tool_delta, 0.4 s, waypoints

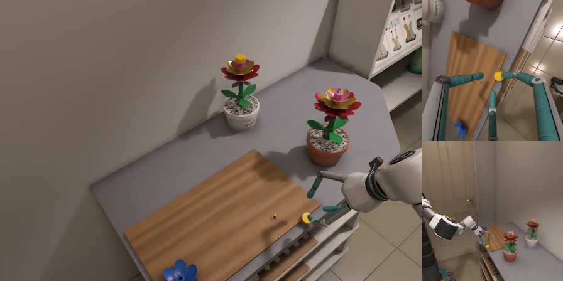R 205 731 461, -38 86 35, 37 48 -79, 45, tips 0 -29 199, 25 15 200, -25 14 199. Base. Camera 1593, -6 71 70, 100 8 0

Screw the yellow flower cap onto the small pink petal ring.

R502518542488512480500t500501500i499500500m501500500 B500500500
